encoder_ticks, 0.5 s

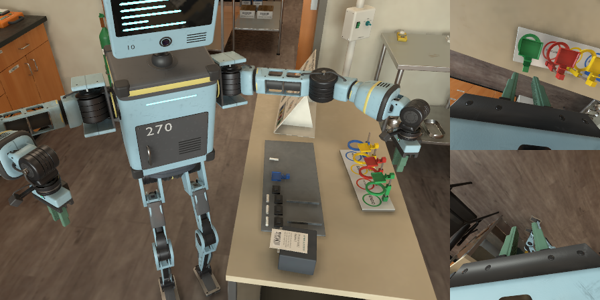R joints 111 84 -92 125 94 -96 -85, 334 -403 205, 0 -2 -100, -80 -59 1, 29. L joints 110 58 -106 33 100 -88 41, 485 683 185, 2 1 -100, -92 38 -1, 29. Torso joints 500. Base. Camera 1176 -218 992, -74 28 -60, 36 93 -1
3310,2999,1001,3468,3120,956,1079,29,3301,2710,842,2421,3184,1050,2518,29,500,0,0,2048

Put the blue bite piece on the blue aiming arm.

3310,2998,1001,3466,3120,957,1078,29,3302,2706,843,2415,3183,1047,2516,29,500,2,-2,2060
